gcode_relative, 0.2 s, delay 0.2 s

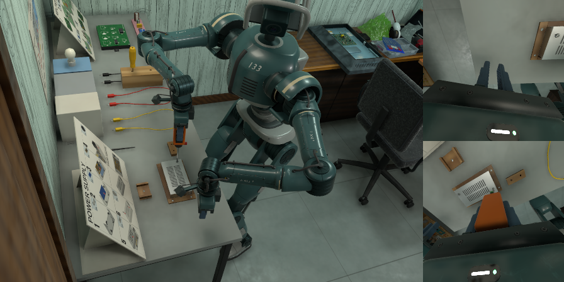R 377 31 190, -2 0 -100, -45 -90 0, 42. L 433 309 99, 1 0 -100, -47 -89 -1, 18. Base. Camera 878 861 1129, -44 -56 -70, -85 51 12

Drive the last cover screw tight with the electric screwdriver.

T1 G91 G1 X8.2 Y14.7 Z15.5 A0.0 B0.1 C-0.3 S28.2
